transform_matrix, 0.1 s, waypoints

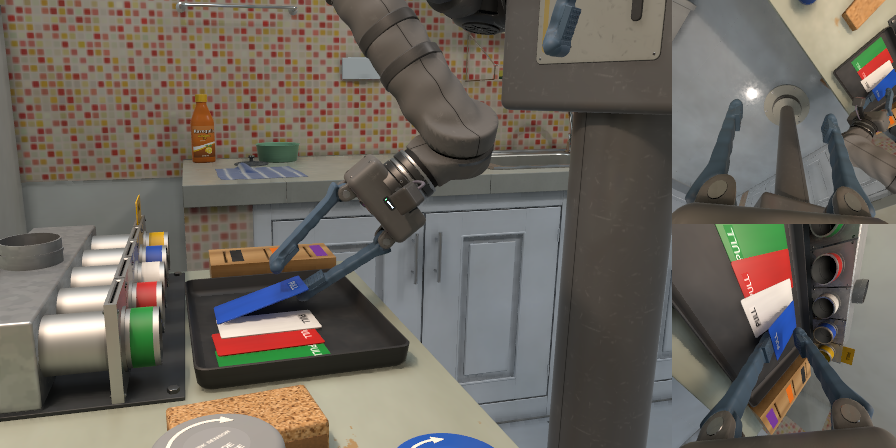R 520 -107 849, 66 -40 -64, 59 -26 77, 30. L 408 230 1101, 0 0 -100, 27 -96 0, 124. Camera 897 481 1063, -58 -78 -22, -80 60 0
right matrix: 0.474 0.587 0.657 0.520 0.878 -0.259 -0.402 -0.107 -0.066 0.767 -0.638 0.849; gripper: 0.030
left matrix: 0.962 0.274 -0.004 0.408 0.274 -0.962 -0.001 0.230 -0.004 0.000 -1.000 1.101; gripper: 0.124

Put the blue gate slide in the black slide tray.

right matrix: 0.474 0.662 0.580 0.511 0.877 -0.299 -0.376 -0.103 -0.076 0.687 -0.722 0.845
left matrix: 0.962 0.274 -0.004 0.409 0.274 -0.962 -0.001 0.229 -0.004 0.000 -1.000 1.100
